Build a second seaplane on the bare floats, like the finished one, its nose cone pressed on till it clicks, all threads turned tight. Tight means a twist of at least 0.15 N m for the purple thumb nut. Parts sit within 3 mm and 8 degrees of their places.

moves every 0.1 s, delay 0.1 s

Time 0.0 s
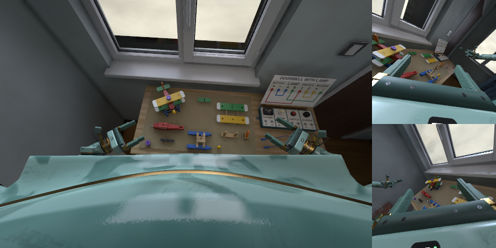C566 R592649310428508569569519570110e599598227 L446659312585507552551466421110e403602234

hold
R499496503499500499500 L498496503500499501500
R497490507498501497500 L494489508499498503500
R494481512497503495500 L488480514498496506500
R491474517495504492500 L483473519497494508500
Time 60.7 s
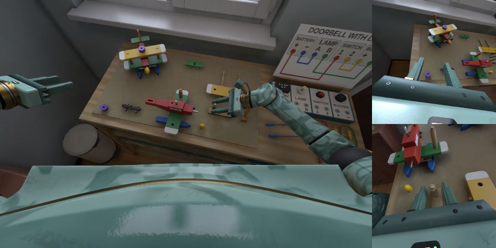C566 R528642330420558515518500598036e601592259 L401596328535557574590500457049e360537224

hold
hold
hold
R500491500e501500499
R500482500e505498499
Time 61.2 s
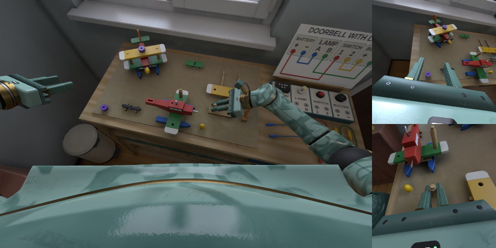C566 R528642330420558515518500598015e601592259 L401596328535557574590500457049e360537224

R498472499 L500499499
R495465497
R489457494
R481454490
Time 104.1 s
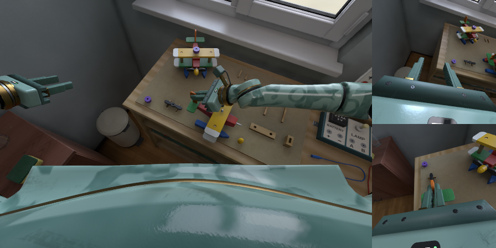C566 R506621331428558539547500588005e607563284 L401595328535557574590500457049e360537223

R499501500
hold
R500501500
hold
hold
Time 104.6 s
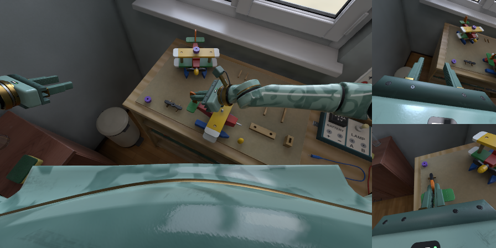C566 R505622331428558539547500588005e607563284 L401595328535557574590500457049e360537223

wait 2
R501500500
R501501500
hold
R500501499
R500501499
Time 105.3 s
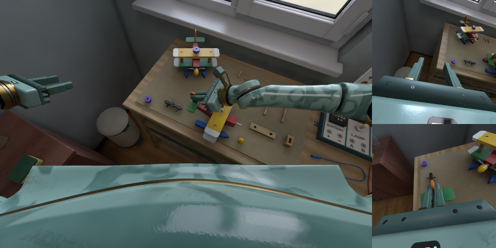C566 R506622331428558539547500588005e607564284 L401595328535557574590500457049e360537223

hold
R501500499
R501500500
hold
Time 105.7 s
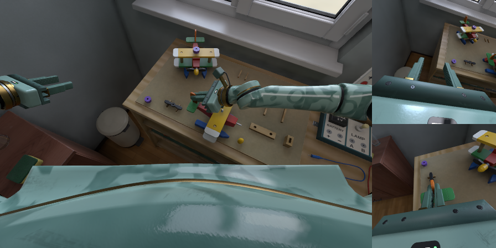C566 R506623331428558539547500588005e607564283 L401595328535557574590500457049e360537223

R500500501
hold
R499501500
R500501499
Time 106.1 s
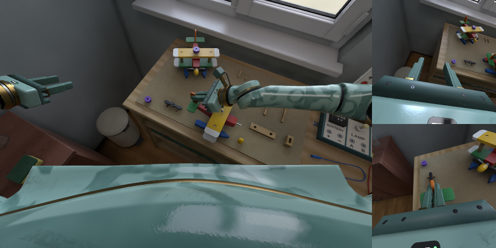C566 R506623331428558539547500588005e607564284 L401595328535557574590500457049e360537223

hold
hold
hold
R500502499
R500505499
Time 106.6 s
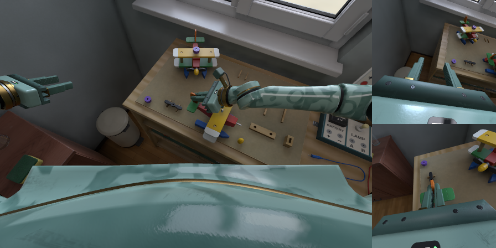C566 R506623331428558539547500588005e607564284 L401595328535557574590500457049e360537223

R500506499500499500500
R499505499
R500504499
R500503499500500500519
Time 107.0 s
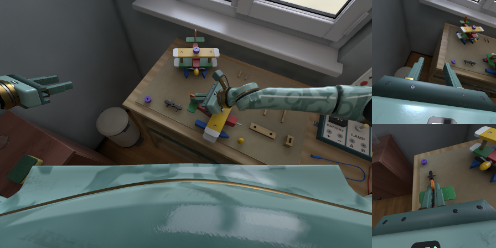C566 R506626331428558538546500589005e606565284 L401595328535557574590500457049e360537223

hold
R500500500
hold
R501499500
R505496497
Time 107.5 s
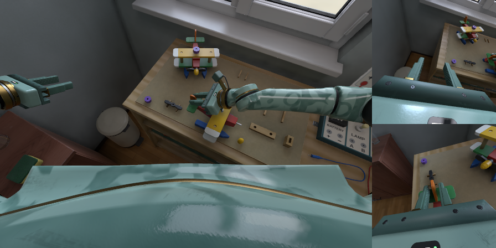C566 R506627331428558538546500589024e606566283 L401595328535557574590500457049e360537223

R509492495
R513486493
R514481492
R511477494
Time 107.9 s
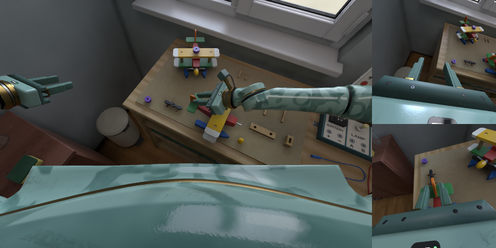C566 R510622329428558538547500588024e610563282 L401595328535557574590500457049e360537223

R505475497
R501478499
R500485499e503493500
R500492499
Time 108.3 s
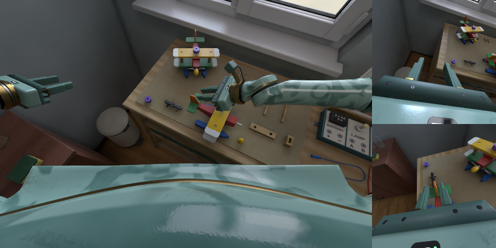C566 R512613328428558538547500588024e614556281 L401595328535557574590500457049e360537223

hold
hold
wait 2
R504492501500501500500 L505506502498501501500
R508483502500502500500 L512513504496501503500
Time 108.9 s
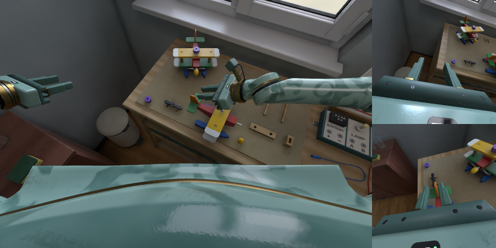C566 R512612327428558538546500589024e615555281 L401595328535557574590500457049e360537223

R513474504500503500500 L520520507493502505500
R518467505500504500500 L526525509491503507500
R525459507500506500500 L533529512486505509500
R531454508500508500500 L541532514481507512500e512495574
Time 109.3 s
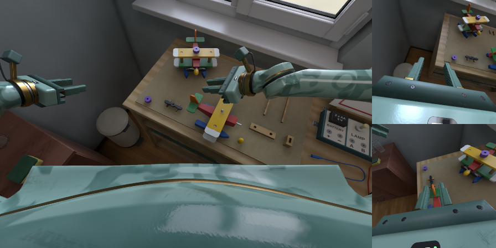C566 R517601329429558541550500586024e619548278 L409603331533566567589502454049e359536236

R537455510500510501500 L545532514478508515500e522496582
R542459512500513501500 L547530513476508516500e535494586
R546461513500515500500 L546526515476508517500e549491587
R548464513500516500500 L546527514476508516500e562494581
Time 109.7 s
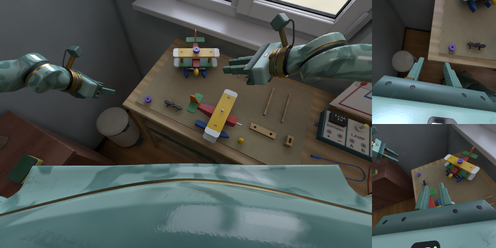C566 R533583333436557552563500578024e628535267 L427617337523589540583504444049e369534270

R549465513500516500500 L544529513479508514500
R550464513500517500500 L541531512482507512500
R549468512500516500500 L533530510488505508500
R549472512500515500500 L527526509492503505500
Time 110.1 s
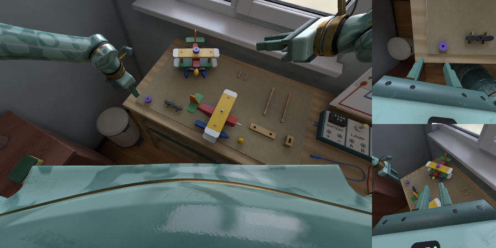C566 R554568339450557565580500561024e633531253 L445630342505599509575502434049e396535298

R545483511500512500500 L518520506496502503500
R540493510500510500500 L511514504498501502500
R530500508500507500500 L505507502
R521502505500504500500 L502502501
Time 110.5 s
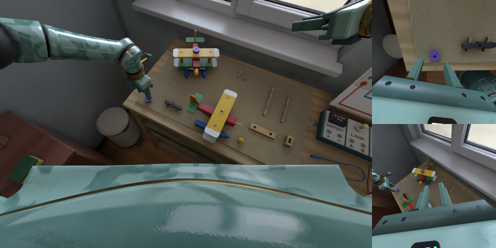C566 R573560343463557573589501545024e635531244 L453639345499600500573500431049e410542305

R510502502
hold
hold
hold
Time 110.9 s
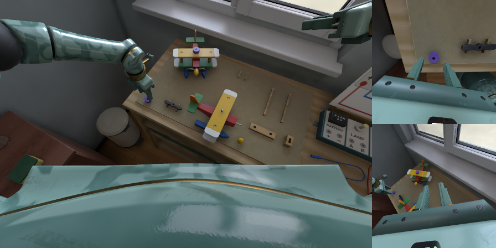C566 R579561345466557574591501542024e636531242 L454640346499600500573501432049e411543305

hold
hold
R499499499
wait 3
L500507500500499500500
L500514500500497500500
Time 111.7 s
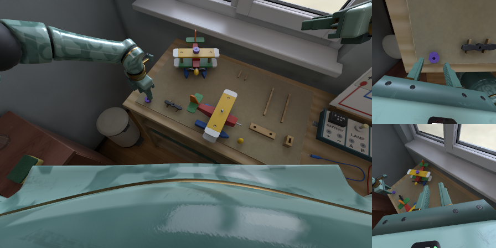C566 R579561344466558574591501542024e636531242 L454640346499600500573501432049e411543305

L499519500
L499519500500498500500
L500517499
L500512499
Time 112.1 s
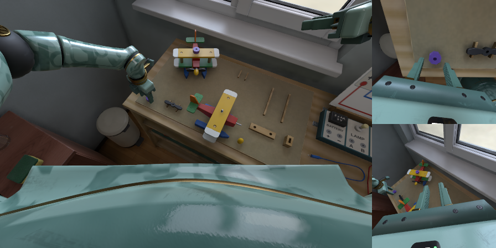C566 R579561344466558574591501542024e636531242 L454647346499600500575500434049e413548305

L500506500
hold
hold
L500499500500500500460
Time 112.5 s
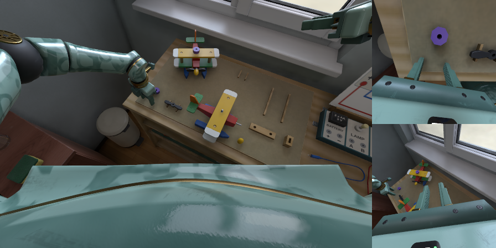C566 R579561344466558574591501542024e636531242 L454651346499600500575500434049e415551305

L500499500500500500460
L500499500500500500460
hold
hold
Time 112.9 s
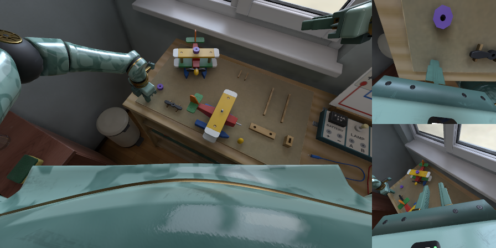C566 R579561344466558574591501542024e636531242 L454651346499600500575500434000e415551305

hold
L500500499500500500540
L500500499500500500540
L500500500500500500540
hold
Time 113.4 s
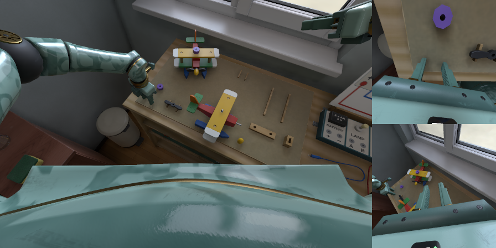C566 R579561344466558574591501542024e636531242 L454651346499600500575500434049e415551305

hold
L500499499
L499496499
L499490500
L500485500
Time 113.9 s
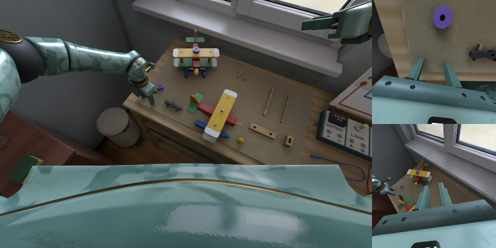C566 R579561344466558574591501542024e636531242 L454650346499600500575500434049e414550305

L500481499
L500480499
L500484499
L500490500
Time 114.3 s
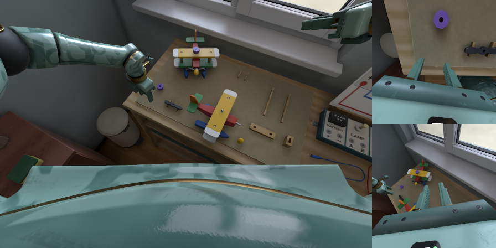C566 R579561344466557574591501542024e636531242 L454643346499600500575501434049e412545305

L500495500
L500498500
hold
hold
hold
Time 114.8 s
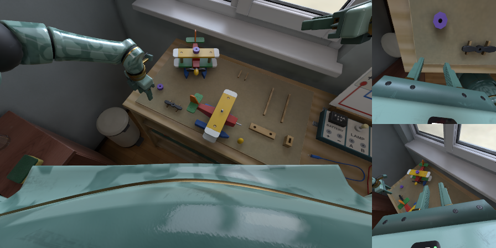C566 R579561344466558574591501542024e636531242 L454640346499600500575500434049e411543305

L500492500
L500482500
L500472499
L500465499
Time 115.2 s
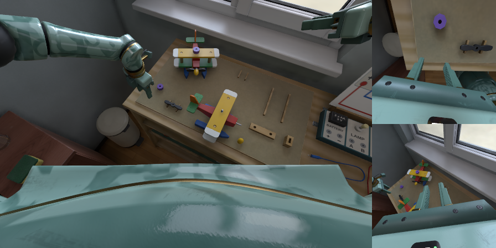C566 R579561344466558574591501542024e636531242 L454635346499600500575501434049e410541305

L500461499
L500463500
L500471500
L500480499
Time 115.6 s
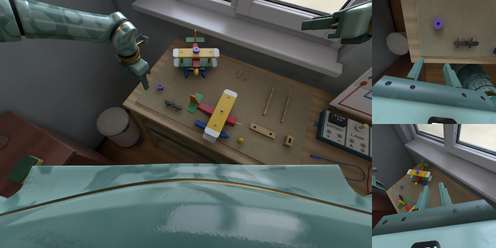C566 R579561345466557574591501542024e636531242 L454620346499600500576501434049e406531304

L500489499
hold
hold
hold
B500501499
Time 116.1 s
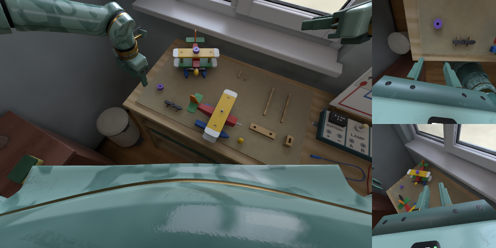C566 R579561344466558574591501542024e636531242 L454616346499600500575501434049e405528304

B502506490
L500500500 B506515473
B511524455
B514530443
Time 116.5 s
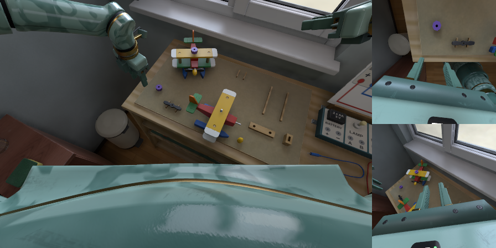C566 R578561345465557574591501542024e635531243 L454616346499600500576501434049e405528304

B515532440
B513529445
L501499499 B510523457
B505513475
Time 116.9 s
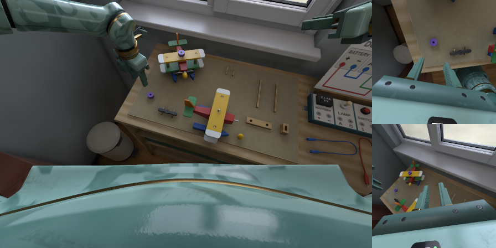C566 R579561344466558574591500542024e636531242 L454617346499600500575500434049e406528304

hold
hold
hold
hold
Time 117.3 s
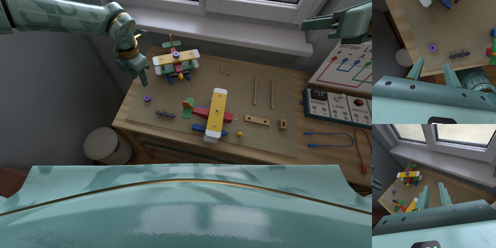C566 R579561344466557574591501542024e636531242 L454616346499600500575500434049e406528304

hold
L499508500500499500500
L500517500500496500500
L499527502500491500500
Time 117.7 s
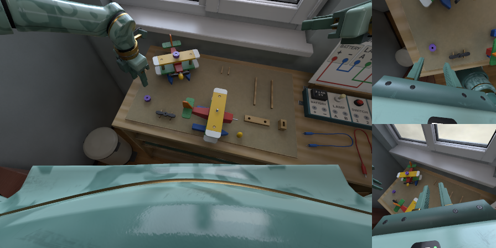C566 R579561344466558574591501542024e636531242 L454618346499600500576500435049e406529304

L497534503500487500500
L496537503501487500500
L497535502501489500500
L498528501501492500500
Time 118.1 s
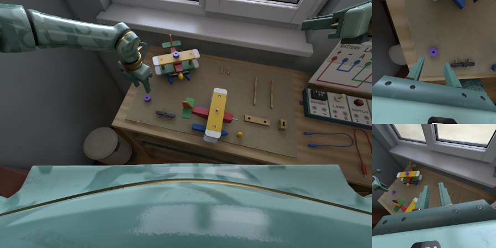C566 R579561344466558574591501542024e636531242 L453631347499600499585500448049e408538305

L499519501
L499509501500499500500
L500503500
hold
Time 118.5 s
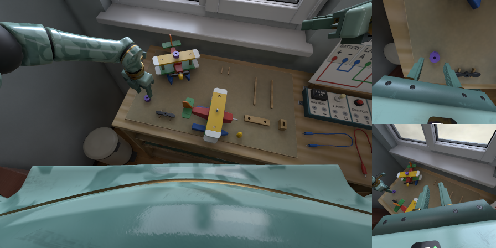C566 R579561344466558574591501542024e636531242 L453640347499600500589501454049e411544305

hold
hold
L500506500500502500500
L501514500500503500500
L501519500500503500500
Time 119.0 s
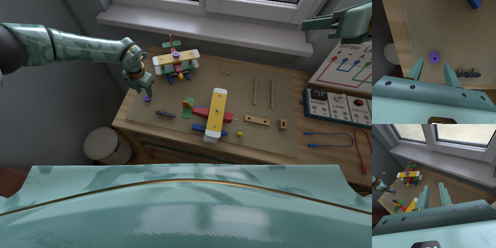C566 R579561345466557574591501542024e636531242 L453641348499600500588501453049e411545305

L500519501
L500516500501501500500
L500512499
L500506499
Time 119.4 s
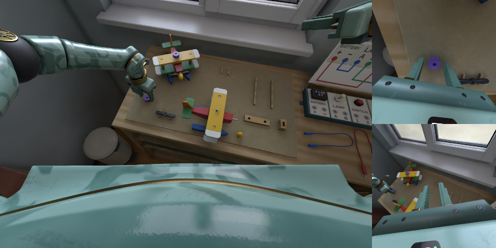C566 R579561344466558574591501542024e636531242 L453649348499600500587501450049e414551304

hold
hold
L500500500500500500460
L500500500500500500460
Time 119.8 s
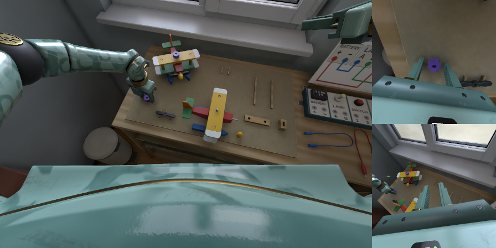C566 R579561344466558574591501542024e636531242 L453651348499600500587501450049e414552304

L500500500500500500460
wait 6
L501500500
hold
hold
hold
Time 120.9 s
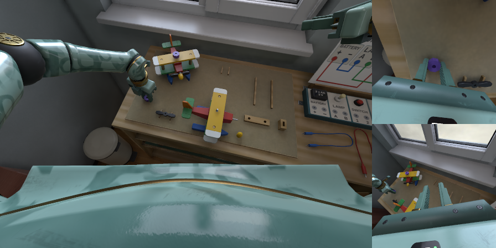C566 R579561344466557574591501542024e636531242 L453651348499600500587501450029e415552305

L500491499500499500500
L501481499500498500500
L503469498500495500500
L504460497499492500500
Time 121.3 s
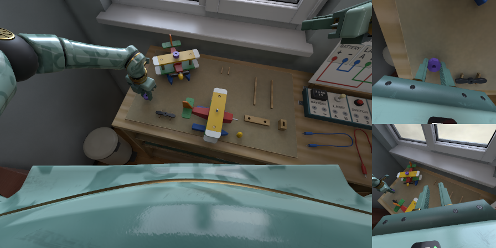C566 R579561344466558574591501542024e636531242 L454646347499600500588501452029e413549305

L506450497499490500500
L508443497500487500500
L514441494500483500500
L521445491499479499500
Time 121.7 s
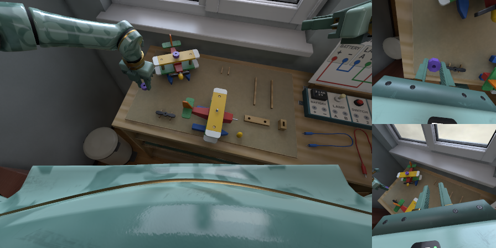C566 R579561344465557574591501542024e636531242 L457624346499600501595501468029e409536305

L533462486499474500500
L543479483499470500500
L549492481499468500500
L551497480500467500500e533503510
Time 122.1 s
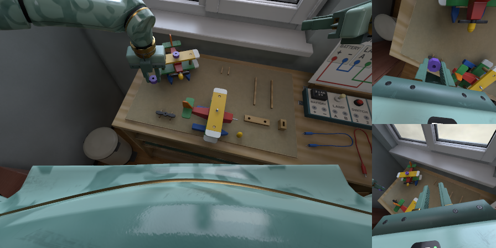C566 R579561344466558574591501542024e636531242 L472610340499600500600501508029e412527306

L550500480500467500500e535504509
L550500480500466499500
L550500481500466499500
L549499481500467500500
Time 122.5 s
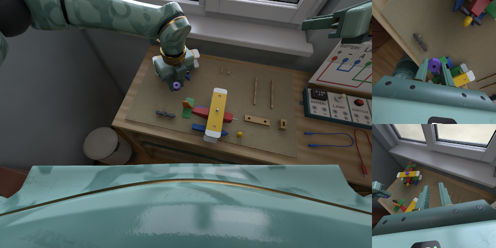C566 R579561344466558574591500542024e636531242 L493610332499600500584500554029e427529310

L550500480500467500500
L550500480501467500500
L548502480501468499500
L543506482500469499500
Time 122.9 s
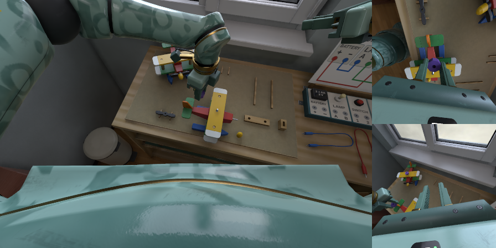C566 R579561344466558574591500542024e636531242 L514610323499600501550500587029e444533310

L534514486500473499500
L524520491500478500500
L515520494500484500500
L509515496501489500500
